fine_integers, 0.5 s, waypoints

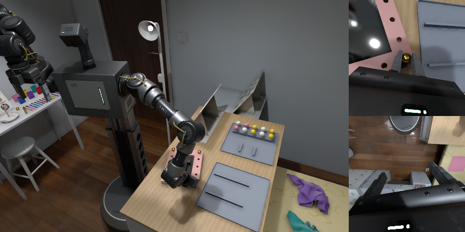R 383 -52 672, 0 0 -100, 0 100 0, 110. L 204 565 51, -57 32 -76, 48 87 1, 23. Base. Camera 1014 683 1100, -78 -20 -59, -21 98 -6
38343,-5216,67213,1,-31413,-5,11000,20421,56516,5108,-6106,-23721,-2331,2262,0,0,0

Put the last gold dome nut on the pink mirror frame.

38377,-5092,67227,1,-31412,2,11000,20378,56461,4882,-12303,-21658,-4518,1191,-7,8,-3
